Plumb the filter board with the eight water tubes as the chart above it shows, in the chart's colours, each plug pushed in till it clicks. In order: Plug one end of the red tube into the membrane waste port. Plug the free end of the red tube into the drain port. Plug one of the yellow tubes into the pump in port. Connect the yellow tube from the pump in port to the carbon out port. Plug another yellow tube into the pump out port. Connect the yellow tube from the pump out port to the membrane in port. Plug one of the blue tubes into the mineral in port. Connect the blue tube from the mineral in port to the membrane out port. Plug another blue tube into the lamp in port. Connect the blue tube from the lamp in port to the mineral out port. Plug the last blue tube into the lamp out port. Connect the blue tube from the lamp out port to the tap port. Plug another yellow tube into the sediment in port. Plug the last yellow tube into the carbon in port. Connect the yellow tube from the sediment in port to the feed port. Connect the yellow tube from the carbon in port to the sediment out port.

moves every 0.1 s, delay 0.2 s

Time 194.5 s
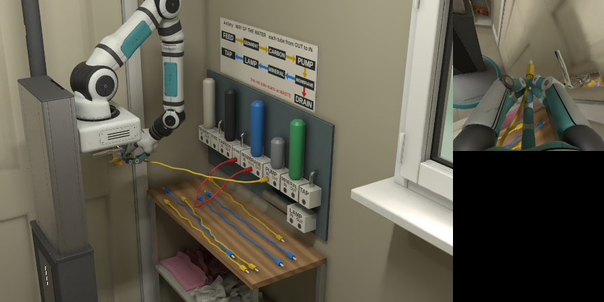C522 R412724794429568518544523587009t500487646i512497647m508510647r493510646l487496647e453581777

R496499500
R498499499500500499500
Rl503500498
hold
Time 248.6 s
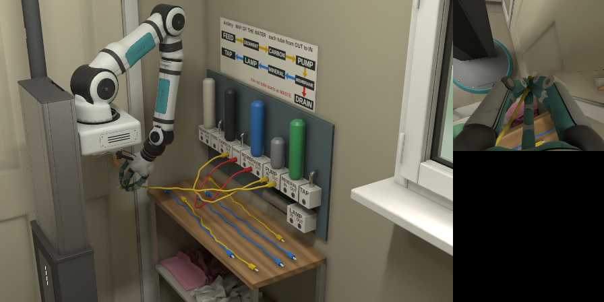C522 R412748786444582514548518586012t500488647i512496646m507510647r490513647l485495647e456597786

R524493499489505489500t500521485m483476477
R528491502487508484500t500521485i473508478m483475476r519473475l529512476
R531490504487511480500t500523483i472509475m482474474r520472473l531513474
R531489505489512479500t500526480i468510470m480471468r522469467l534514468
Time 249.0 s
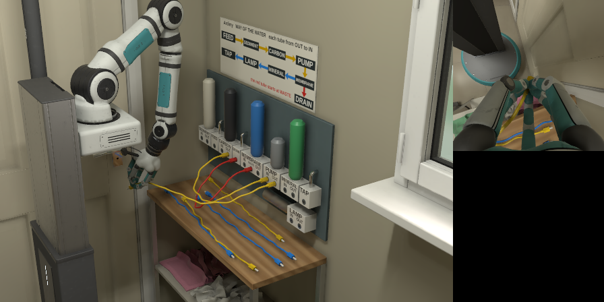C522 R423746785458591506558522579007t500490645i509497644m506509645r492511646l488494645e451588783

R529489506493513480500t500528477i465511466m478469464r524467463l537515464
R527490506496513482500
R525490506498513483500
R523490506499513484500
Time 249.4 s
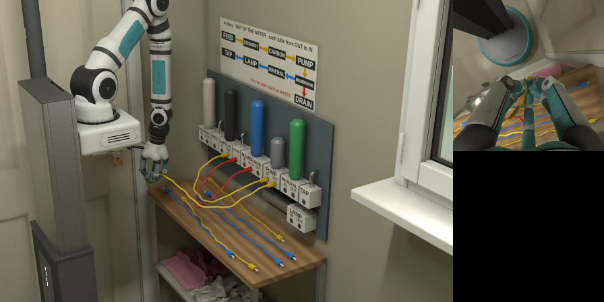C522 R435743788483598500574513566006t500490645i509498644m506509645r493511646l489494645e443580783

R522491506500513485500t500526479i467510468m479470466r522468466l534514467
R522491506501513486500t500523483i471509475m482473473r520472472l530513473
R522491506503514486500t500525480i468510470m480471468r522469468l533514469
R524490506505515485500t500528477i465511466m478468463r523467463l536515464
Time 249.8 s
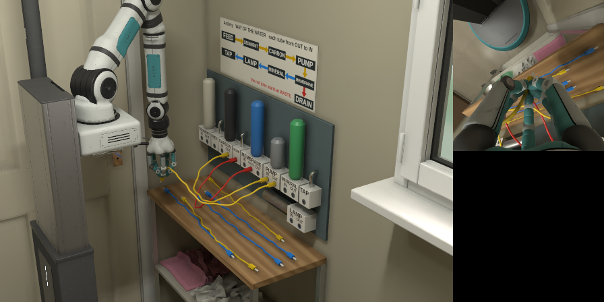C522 R446739791505600500587496550006t500490645i509498644m506509645r493511646l489494645e438575782

R527489508508517484500t500525480i468510470m480471468r522469468l533514469
R529488509511520483500t500528477i465511466m478468464r523467463l536515464
R531488510514522484500
R532488510517523485500
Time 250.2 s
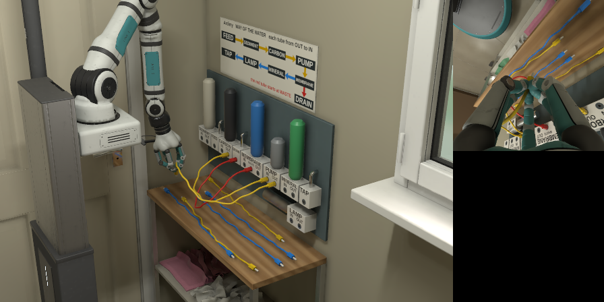C522 R460734795531595505592469522006t500490645i509498644m506509645r493511646l489494645e434573781

R533488508520523486500
R533489507523523488500
R533490505524523491500
R533491503525522493500
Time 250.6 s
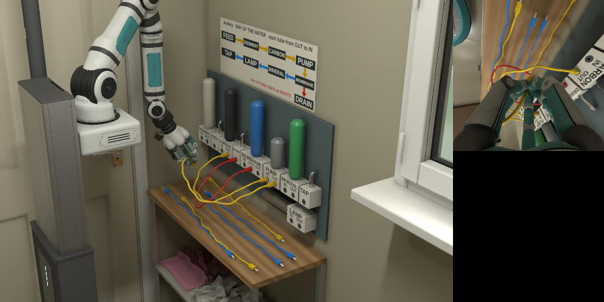C522 R473729799550585515586452485006t500490645i509498644m506509645r493511646l489494645e436574782

R533494499526521494500
R532497496527521495500
R531500491528521497500
R529504487528520500500
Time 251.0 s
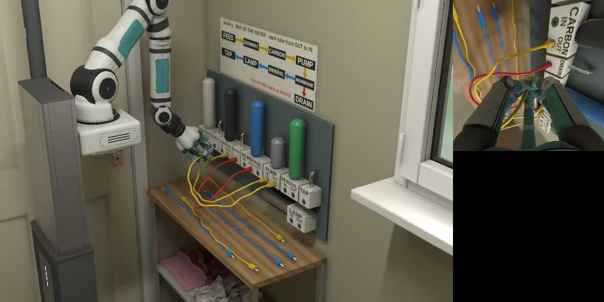C522 R488726801565572525569458442006t500490645i509498644m506509645r493511646l489494645e443578781

R525510483528519502500
R521514483526517502500
R515514488522513502500
R511511494517509501500
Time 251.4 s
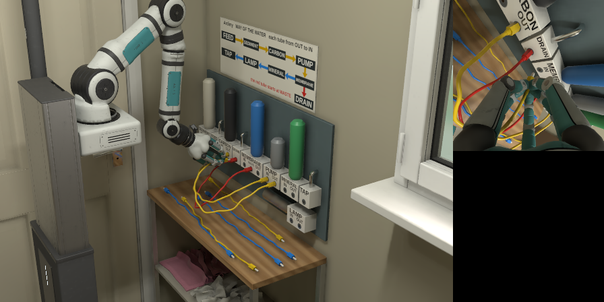C522 R500729796573560532548489413006t500490645i509498644m506509645r493511646l489494645e456588779

R507508498512505501500
R505504499507503500500t500527478i467510467m479469465r523468465l535515466
R503501499504502500500t500522484i472508476m482474474r519472474l529513475
R501500499t500520486i475508479m484476477r518474477l527512478
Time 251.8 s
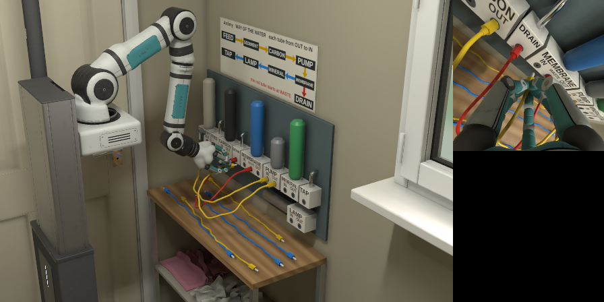C522 R505733794576553536537510408006t500490645i509498644m506509645r493511646l489494645e465598777

R500500499501500500500
hold
hold
hold
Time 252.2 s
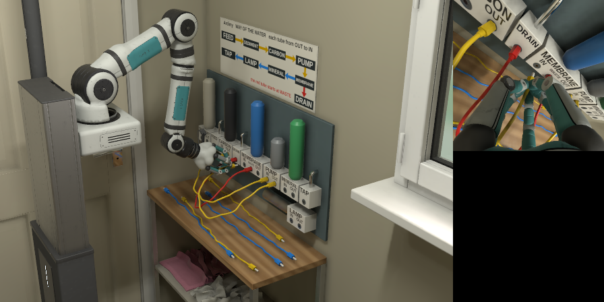C522 R505734794577552537536512407007t500490645i509498644m506509645r493511646l489494645e466600777

hold
R505500500502498497500
R510501502504497495500
R511501503503497496500
R510500503
R507501502
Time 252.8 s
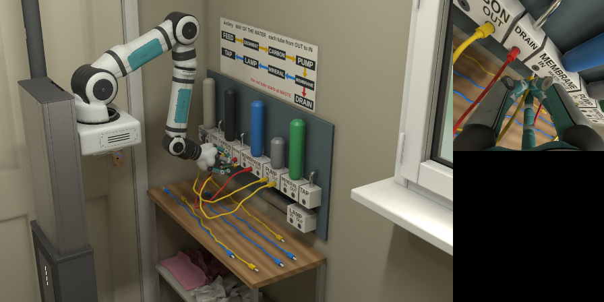C522 R508734795578549540538513409007t500490645i509498644m506509645r493511646l489494645e468602776

R504502500
R503502499
R503502499
R502501499
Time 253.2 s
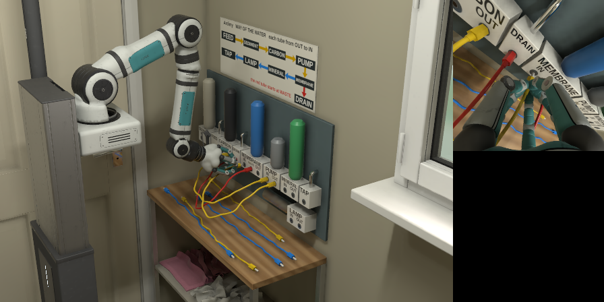C522 R511735796578547541540514409007t500490645i509498644m506509645r493511646l489494645e469604775

R502499499
R502498500
R502498501
R502499501
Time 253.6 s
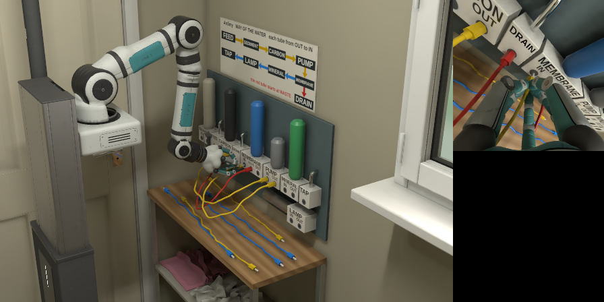C522 R512735796578547541540514409007t500490645i509498644m506509645r493511646l489494645e470605775

R503499501
R504499502t500522484i473508477m482475475r519473474l529513475
R505499502t500524482i470509473m481472471r521470470l532514471
R505499501t500527478i467510468m479469466r523468465l535515466
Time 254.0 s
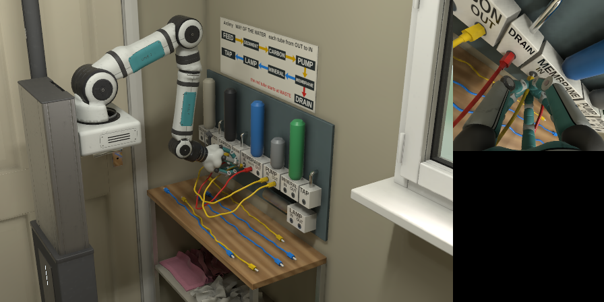C522 R513735797578547541540514409007t500490645i509498644m506509645r493511646l489494645e470604775

R503499500t500528477i466511466m478468464r523467463l536515464
hold
hold
R504499501
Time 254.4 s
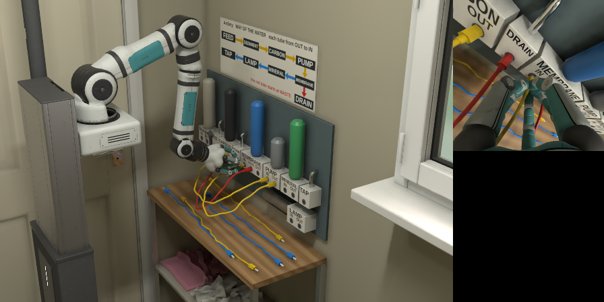C522 R514735798578547541540514409006t500490645i509498644m505509645r493511646l489494645e470604775

R506499503
R508499504
R510499505
R512499506
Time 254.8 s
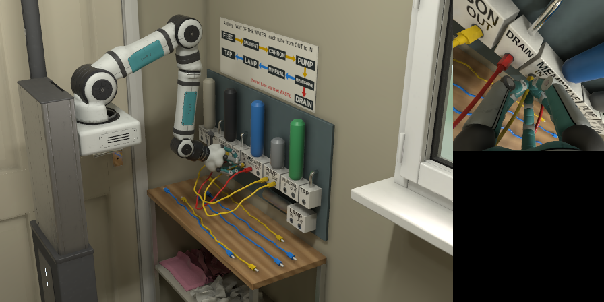C522 R514735798578547541540514409006t500491645i509498644m505509645r493511646l489494645e470604775

R513500506
hold
hold
R505499502t500527478i466510467m479469464r523467464l535515465
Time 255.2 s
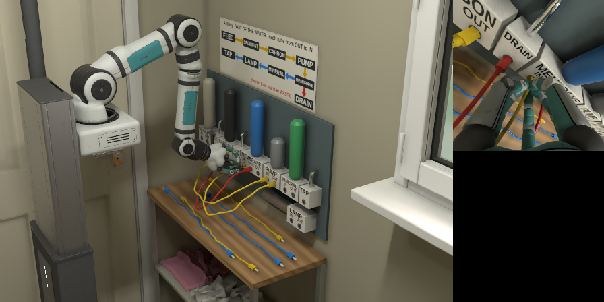C522 R515735798578548541540513409006t500491645i508498644m505509645r492511646l489494645e470604774

R500499498t500518486i476507479m485477477r517475476l526512477
R498498497t500498497i498500495m499496494r503494493l504504494
R495497495t500484501i516494502m510512501r492509500l486498501
R490494493t500482502i518494503m511515502r490512501l483498502
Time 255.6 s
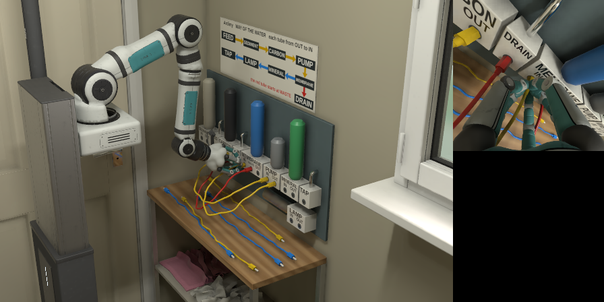C522 R515735798578547541540514409007t500490645i509498644m506509645r493511645l489494645e470604774

R485490489500501500500t500484503m511514504r489513503l482498503
R483484486499501501500t500494501m505507502r495507502l491498502
R482480480498503502500i503499501r499502501l498499501
R484481465495509505500l502500500
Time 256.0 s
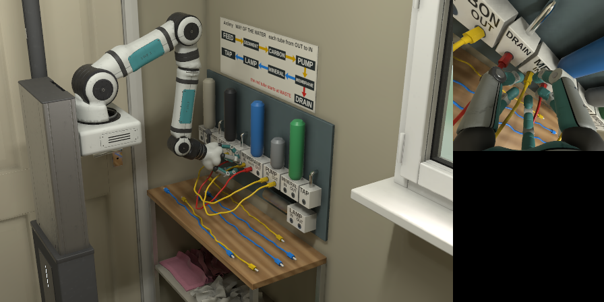C522 R511732795578547540539513409040t500472646i525492646m516522646r483523646l473492646e469602774

R487486451491516509500r501499500
R492493443490520511500
R496498441492523511500
R500501440494525511500
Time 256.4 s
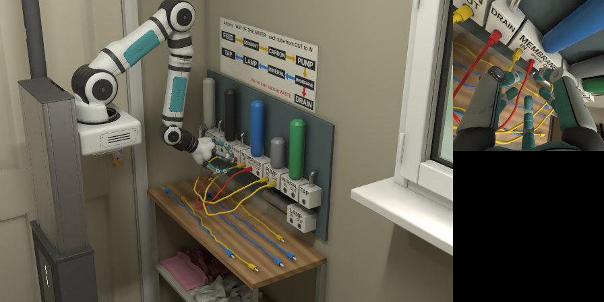C522 R504725779578558523523508403041t500472646i527491646m517523647r483523647l473491647e464590770

R502502440496527511500
R502505440499529511500
R503508440501531510500
R505512441503532510500
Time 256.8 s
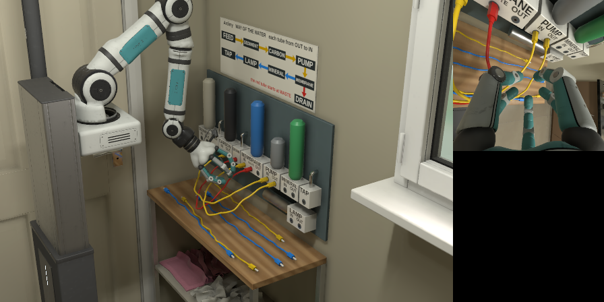C522 R504727753570571491486502401041t500472646i527491646m517523647r483523647l473491647e463581761

R507518444505533510500
R507526447507533509500
R508534452509533509500
R509542459511532508500
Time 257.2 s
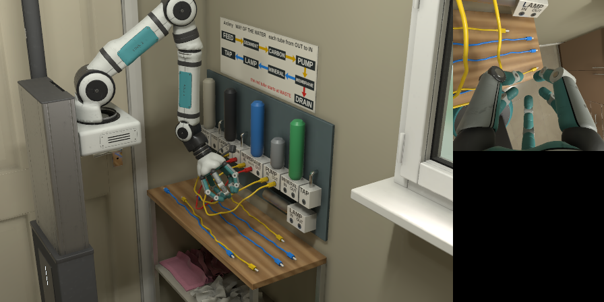C522 R505733728549581468443502418041t500472646i527491646m517523647r483523647l473491647e467580748

R510547466512530507500
R508552473514528506500
R507552480515526504500
R504545487513521503500
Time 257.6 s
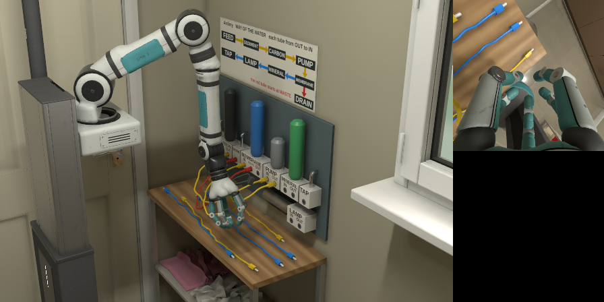C522 R509753712523591466412505453041t500472646i527491646m517523647r483523647l473491647e478593734

R502534493510515502500
R501522497506508500500
R500513499503504500500
R500507500
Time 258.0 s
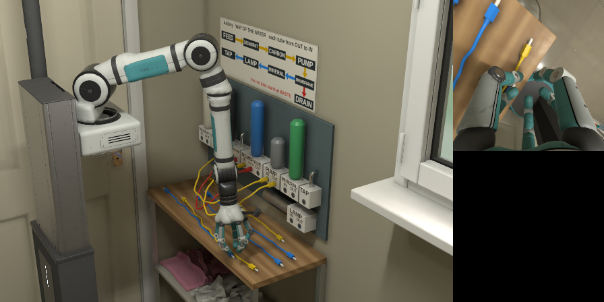C522 R510771707511597477402507481041t500472646i527491646m517523647r483523647l473491647e485609723

R499504500
hold
hold
hold
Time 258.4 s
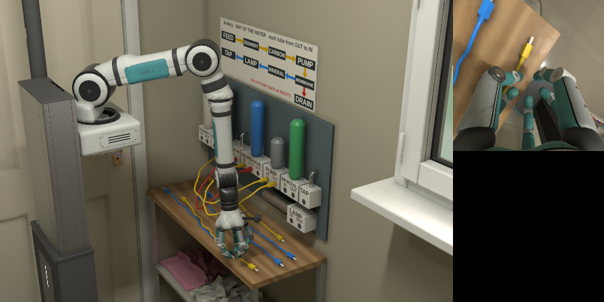C522 R510774707510597479402507483041t500472646i527491646m517523647r483523647l473491647e486613722

R501504495
R502509492
R501513492
R501513494
